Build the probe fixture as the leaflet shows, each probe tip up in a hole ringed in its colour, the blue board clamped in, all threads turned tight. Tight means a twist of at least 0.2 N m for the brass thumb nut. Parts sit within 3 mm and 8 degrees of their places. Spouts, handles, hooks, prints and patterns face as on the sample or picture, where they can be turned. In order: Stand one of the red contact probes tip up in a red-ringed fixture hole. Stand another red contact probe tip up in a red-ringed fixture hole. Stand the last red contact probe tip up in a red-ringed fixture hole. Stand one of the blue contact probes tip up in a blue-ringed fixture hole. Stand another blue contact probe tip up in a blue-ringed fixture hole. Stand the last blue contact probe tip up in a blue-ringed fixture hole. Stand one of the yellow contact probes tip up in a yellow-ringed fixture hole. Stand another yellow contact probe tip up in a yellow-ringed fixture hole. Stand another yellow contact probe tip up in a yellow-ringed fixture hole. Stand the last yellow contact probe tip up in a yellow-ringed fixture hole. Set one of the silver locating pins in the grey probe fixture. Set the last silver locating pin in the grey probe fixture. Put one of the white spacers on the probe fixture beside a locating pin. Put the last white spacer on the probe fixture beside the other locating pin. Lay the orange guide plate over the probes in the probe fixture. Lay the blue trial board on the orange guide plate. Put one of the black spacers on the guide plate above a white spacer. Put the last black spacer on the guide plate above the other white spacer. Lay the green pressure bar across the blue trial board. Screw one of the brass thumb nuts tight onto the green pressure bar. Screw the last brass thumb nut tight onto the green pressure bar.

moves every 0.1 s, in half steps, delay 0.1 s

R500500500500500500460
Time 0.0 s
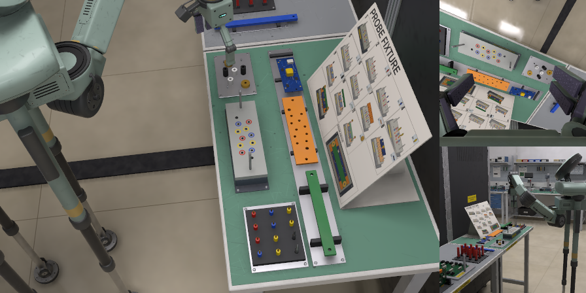C554 R486705471500600500454500589120e429680531

R503504490500490500460
R506510474500476500460e510492489
R512520448500468500460e536500482
R519532422500466500460e564510474
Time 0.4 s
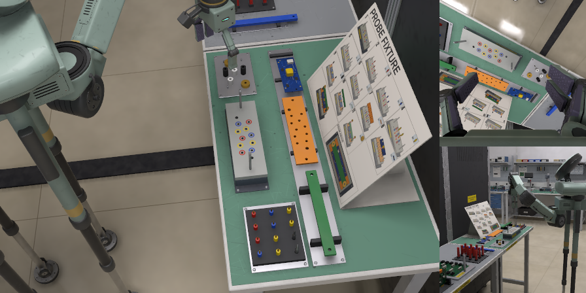C554 R487706467500600500444500583106e430679530

R522540406500466500460e576512464
R523544400500466500460e582516456
R522546397498466499460e586524449
R525546396498464499460e578518443
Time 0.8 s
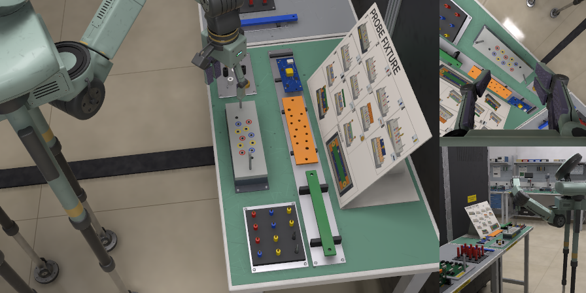C554 R492715447500600501425499566070e446681522

R523548400498464499460e573520438
R523550400498464499464e570522434
R524552402498466499500e570532432
R524554402498466499500e565532427
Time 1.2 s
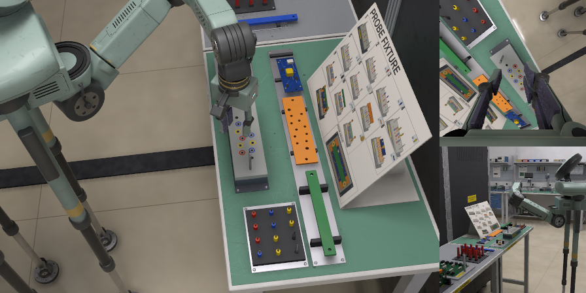C554 R497725425499600500410499544033e462685508

R523560404498466499500e553522426
R521564408499464497500e541512427
R519568416499464497500e537522434
R519576427498466499500e543550441
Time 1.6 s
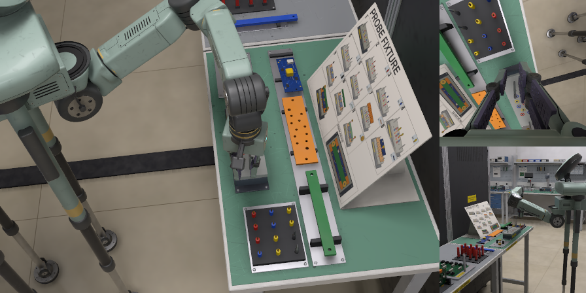C554 R501739405500600501402500519020e474690492

R515572447498474499500e534552459
R508556470
R504532491
R503512499
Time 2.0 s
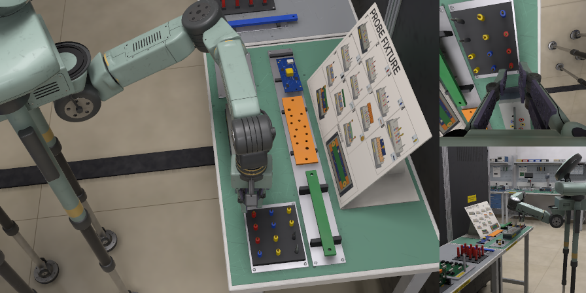C554 R503752395500600501400500505020e481698482

hold
hold
R503510499
R504522500
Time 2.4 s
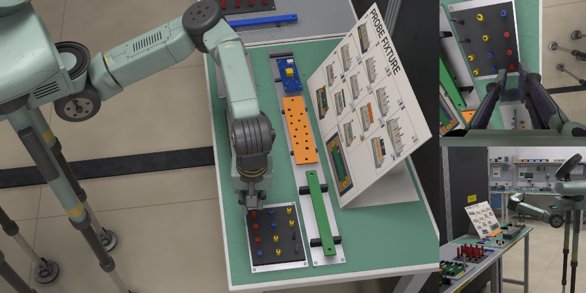C554 R504753395500600500400500505020e481699482

R503538499
R503548499
R500548500
R500536500
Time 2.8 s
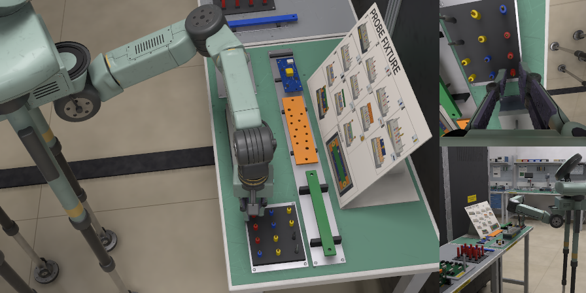C554 R504762395500600500400500505020e482703482

R500522500
R500510500500498500480
R500504500
R500502500
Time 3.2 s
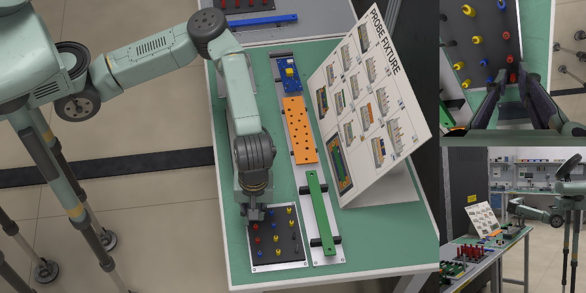C554 R504766395500600500400500504017e483705482

R500502500
hold
hold
R500490500
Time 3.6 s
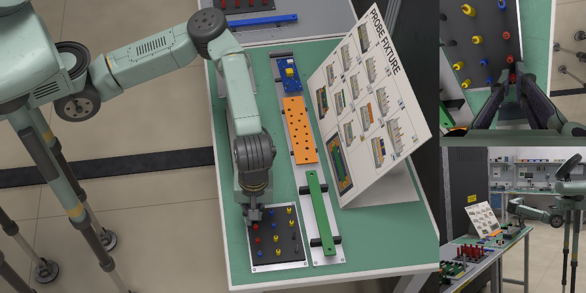C554 R504766395500600500400500504009e483705482

R500474500
R499452502
R499436506
R499416515500498500500
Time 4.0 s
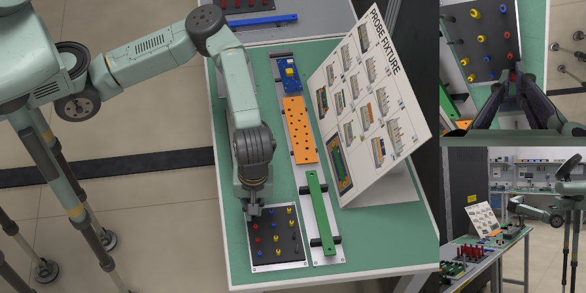C554 R504759395500600500400500504009e482703482

R498404530500496500500
R494404553500494500500
R492418574500494500500
R490444591501494503500
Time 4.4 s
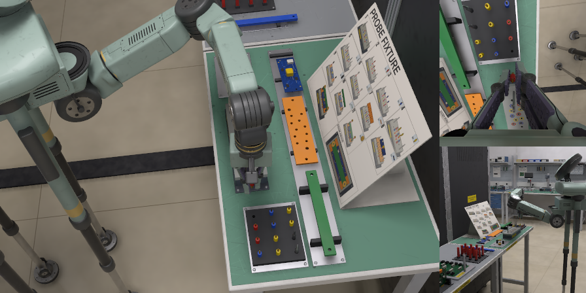C554 R503739404501600499400501501009e477694487

R490470602501494503500
R490490611502494501500
R489508613502494501500
R490530606502494501500
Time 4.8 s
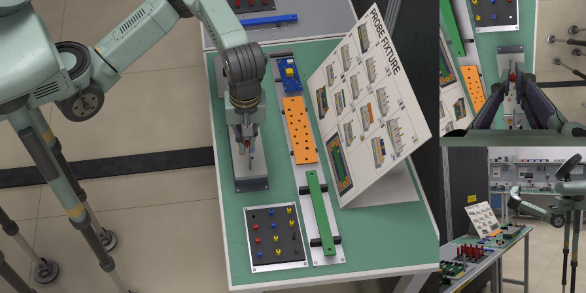C554 R501733426501600499400501496009e468692505

R490548598502494501500
R491570576501494503500
R496584554500494500500
R497574530500496500500
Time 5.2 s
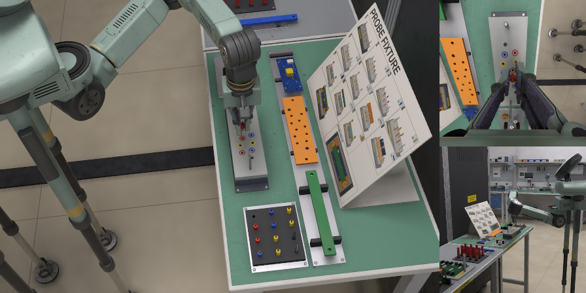C554 R499745445500600500400500492009e458699522

R499548511
R499524502
R500508500
hold
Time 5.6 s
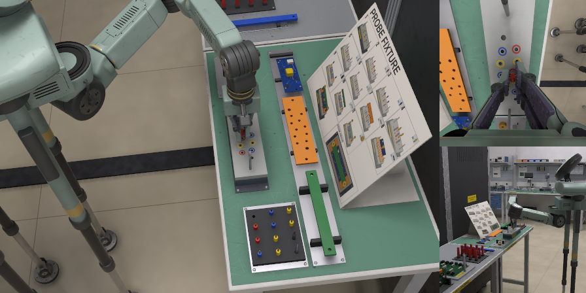C554 R499754447500600500400500491009e456704526

hold
R500506500
R500512500
R500514500500498500500
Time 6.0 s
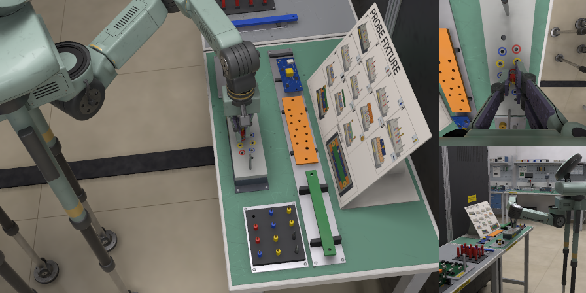C554 R499755447500600500400500491009e456705526

R500512500
R500514500
R500516500
R500516500
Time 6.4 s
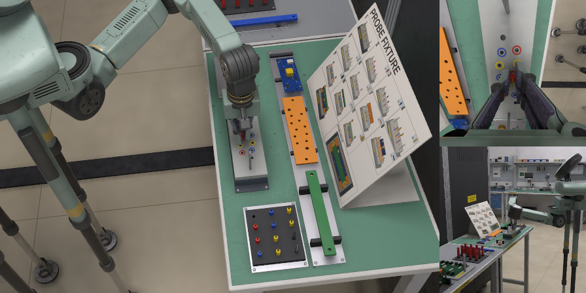C554 R499758447500600500401500490009e456706526

R500516500
R500514500
hold
hold
R500506500
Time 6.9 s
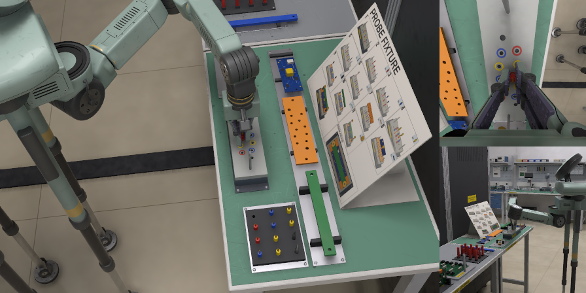C554 R499759447500600500401500490009e456706527

R500502500500500500510
R500502500500500500503
R500500500
hold
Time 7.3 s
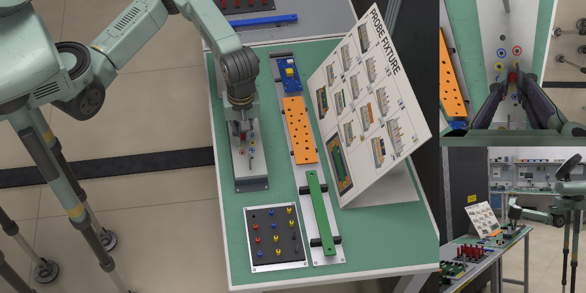C554 R499759447500600500401500490012e456706527

R500494500
R500482500
R499466497
R501440489
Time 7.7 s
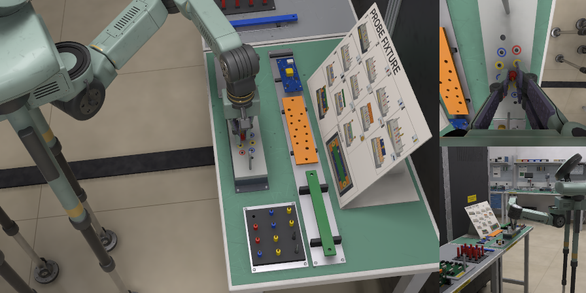C554 R499756447500600500401500490012e456705526

R503422477500502500508
R506426452500504500500
R508444426500504500500
R510464404500506500500e556478423
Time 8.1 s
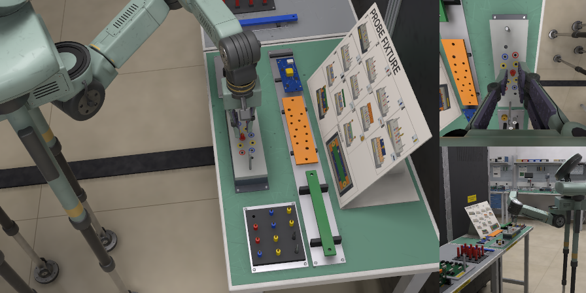C554 R500741440500600500400500492020e459698521

R510482395500506500500e558486415
R511500396500506500500e553492415
R511508396500506500500e547492414
R511514396500506500500
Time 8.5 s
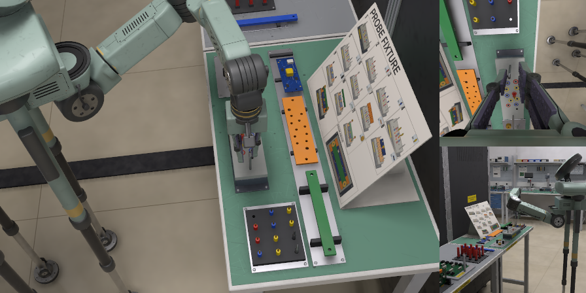C554 R502738418500600500400500496020e470694503

R511522401498506499500
R510536402498506499500
R509548411498506499500
R507564428498506499500
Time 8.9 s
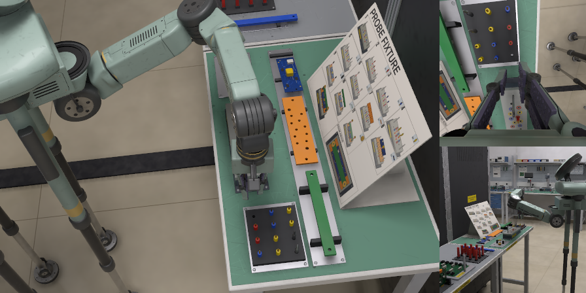C554 R504744396499600501400499501020e479695484

R506574447498506499500
R504564473
R503544490
R501522498
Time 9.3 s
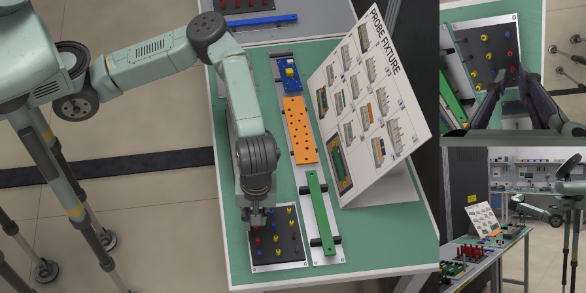C554 R505757386499600500400499504020e483701474

hold
hold
hold
R500510500
R500522500
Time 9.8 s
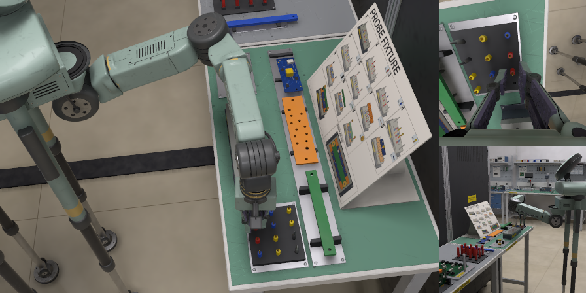C554 R505759386500600500400500504020e484702474

R500530500
R500528500501502498500
R499520502
R500512500500500500480
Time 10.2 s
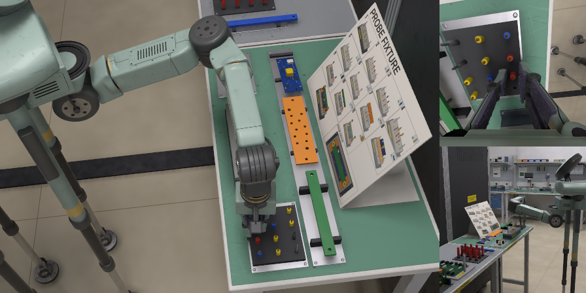C554 R505765386500600500400500504020e484705474

hold
R500502500
hold
hold
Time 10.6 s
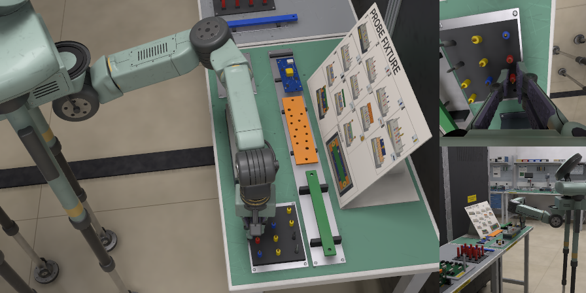C554 R505766386500600500400500504010e484705474

hold
hold
hold
R500490500
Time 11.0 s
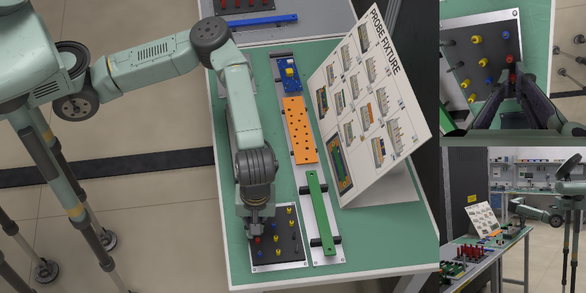C554 R505766386500600500400500504009e484705474

R500476500
R500460504
R497448514
R496432536500498500500
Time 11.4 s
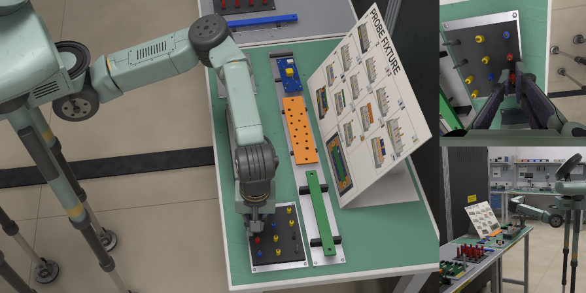C554 R505762387500600500400500504009e484703475

R492424556500494500500
R491428572500494500500
R489434581502494501500
R488442588501494503500
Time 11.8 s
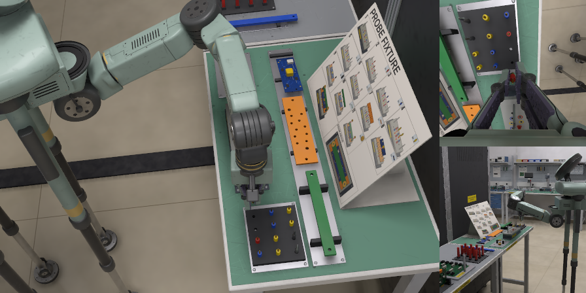C554 R504746398501600499400501501009e479696484

R489448595501494503500
R488462597502494501500
R487478598502494501500
R487512594502494501500
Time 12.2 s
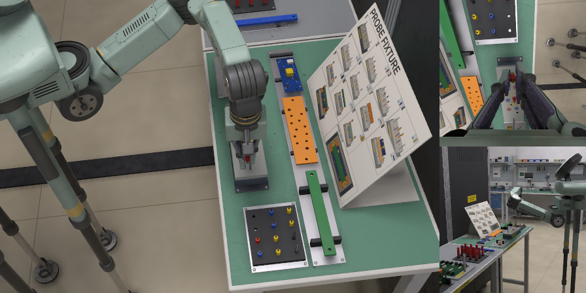C554 R501735417501600499400500497009e471692501

R489548581501494503500
R495576555502494501500
R497586532500494500500
R498572513500496500500
